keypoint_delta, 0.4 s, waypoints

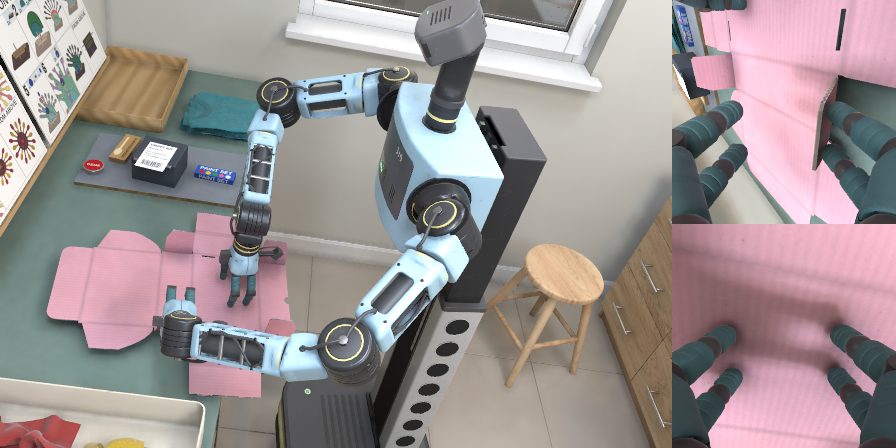R -37 1141 1071, -10 99 1, 32 4 -95, 66, tips 18 -42 131, 19 41 131, -19 43 131, -19 -41 131. L -143 1068 912, -16 63 76, 1 77 -63, 58, tips 18 38 131, 19 -37 131, -19 -37 131, -19 38 131. Base. Camera 1960, 11 64 76, 98 -18 0

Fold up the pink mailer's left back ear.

R485508502523505504526499495t500501500i500505501m500497500r500500500 L473519569522499503511507498t500499500i500500500m500500500r500500499 B500500500
